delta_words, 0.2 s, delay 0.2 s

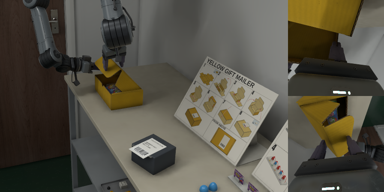R -112 679 1704, -7 90 43, -90 13 -41, 66. L -167 740 1833, 87 22 44, -46 5 89, 2. Base. Camera 863, 2 44 90, 100 -4 0

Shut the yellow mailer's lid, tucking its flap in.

R down 2 away 1 tipaway 0 L right 1 near 2 tipnear 1 open 20
